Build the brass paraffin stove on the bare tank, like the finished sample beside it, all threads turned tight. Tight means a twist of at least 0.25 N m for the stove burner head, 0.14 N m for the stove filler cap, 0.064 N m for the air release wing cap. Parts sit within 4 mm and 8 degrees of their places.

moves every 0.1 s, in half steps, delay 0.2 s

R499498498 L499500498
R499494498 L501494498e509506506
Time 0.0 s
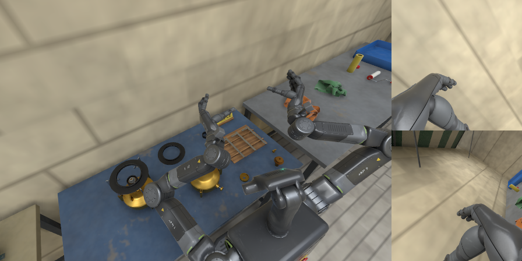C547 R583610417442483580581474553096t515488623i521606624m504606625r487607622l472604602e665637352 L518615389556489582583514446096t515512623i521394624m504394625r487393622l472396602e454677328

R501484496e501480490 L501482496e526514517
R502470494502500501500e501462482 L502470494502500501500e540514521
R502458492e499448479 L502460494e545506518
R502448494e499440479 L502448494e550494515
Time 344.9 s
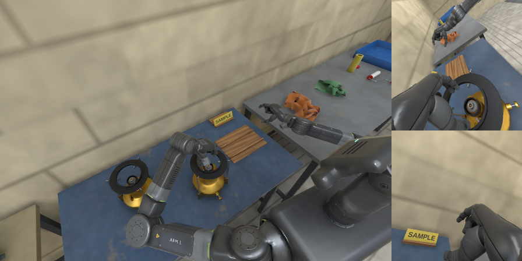C547 R585681443445569547485437576046t515505624i515588626m506544574r490541566l478539559e686669366 L505676366500600500425500433069t515495624i524411626m507412625r490460566l478460560e452662291

L500504500
Lt500504500i500498499m500496500
L498504499t500505500i500498499
L498504499500502500500t500506499i500497499m500495500
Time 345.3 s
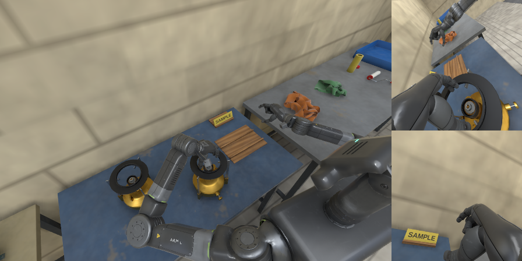C547 R585681443445569547485437576046t515505624i515588626m506544574r490541566l478539559e686669366 L506678366500600500425500433077t515498625i524406626m507407625r490460566l478460560e452663291

L498504499500506500500t500507499
L498504499500508500500t500508499m499494500
L498504499500508500500t500509499i500497500
L498504499500506500500t500510498i500496500m499493500
L500504500500504500500
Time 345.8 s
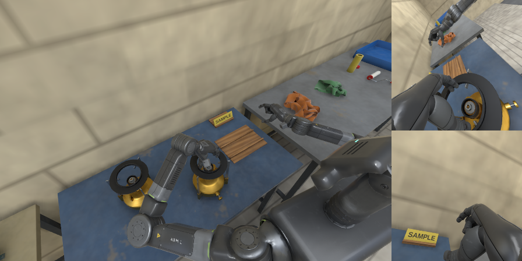C547 R585681443445569547485437576046t515505624i515588626m506544574r490541566l478539559e686669366 L506678366500600500423500436077t515498625i523406625m506407625r490460566l478460560e452663291

Lt500507498i501500499m500501500
Lt500501499i501502499m500504500
L498502499t500499500i501503500m500504500
Lt500496500i500504500
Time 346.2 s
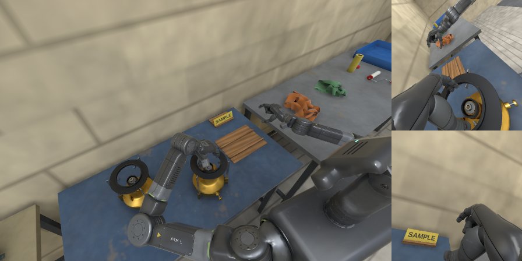C547 R585681443445569547485437576046t515505624i515588626m506544574r490541566l478539559e686670366 L506678366500600500421500438077t515498625i523406626m506407626r490460566l478460560e452663292

Lt500493501i500505501m500503500r500500499
Lt501476499i499512500m500511498r500500497l501500498
Lt502461494i499520499m500519496
Lt502468493m500515497r500500497l501500497
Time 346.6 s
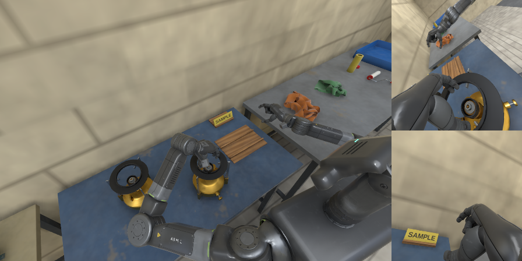C547 R585681443445569547485437576046t515505624i515588626m506544574r490541566l478539559e686670366 L506678366500600500421500438067t515494625i524412626m506412625r490460566l478460559e452663292

Lt499519501i501491500m500490502r500500502l500500501
Lt498531503m500484503r500500502
hold
Lr500500501
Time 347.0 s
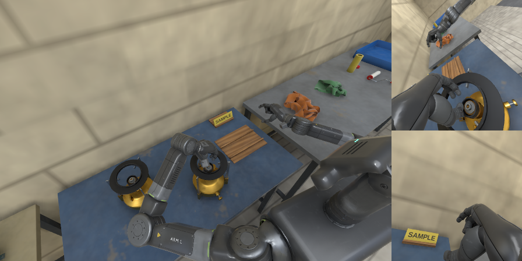C547 R585681443445569547485437576046t515505624i515588626m506544574r490541566l478539559e686669366 L506678366500600500421500438040t516475624i523421626m506420625r490460564l479460558e452663292

hold
hold
hold
hold
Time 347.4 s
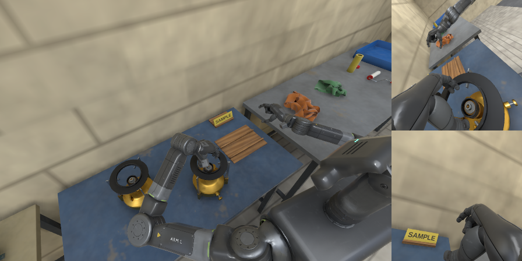C547 R585681443445569547485437576046t515505624i515588626m506544574r490541566l478539559e686669366 L506678366500600500421500438067t515494624i524412626m506412625r490460566l479460559e452663292

hold
L501496498
L501490498
L500482500
L500476500
L500476500
L499482497
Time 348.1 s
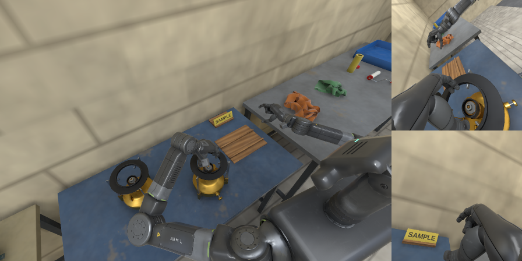C547 R585681443445569547485437576046t515505624i515588626m506544574r490541566l478539559e686669366 L506676366500600500421500438068t515494624i524412626m506412625r490460566l479460559e452662293

L498490499
hold
hold
L501500498
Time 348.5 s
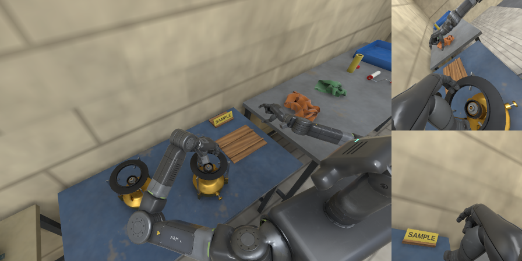C547 R585681443445569547485437576046t515505624i515588626m506544574r490541566l478539559e686669366 L506673366500600500421500438068t515494624i524412626m506412625r490460566l479460559e452661294

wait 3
L500500500500492500500
L500500500500482500500
L499500497500466500500
L499500497500454500500
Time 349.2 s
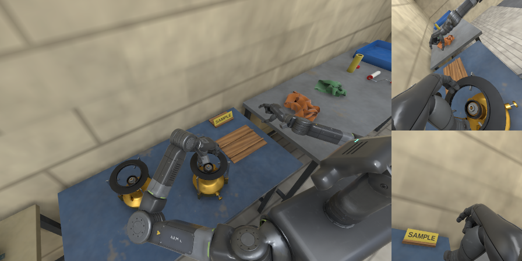C547 R585681443445569547485437576046t515505624i515588626m506544574r490541566l478539559e686669366 L506673366500600500422500437068t515494624i524412626m506412625r490460566l479460559e452661293

L501498498500446500500
L501500498500444500500
L501500498500442500500
L501500498500440500500
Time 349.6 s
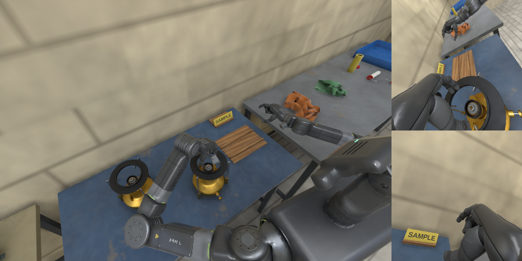C547 R585681443445569547485437576046t515505624i515588626m506544574r490541566l478539559e686669366 L506673366500600500445500417068t515494624i524412626m506412625r490460566l479460559e451660290

L501500498500440500500
L501500498500442500500
L500502500500446500500
L500506500500452500500
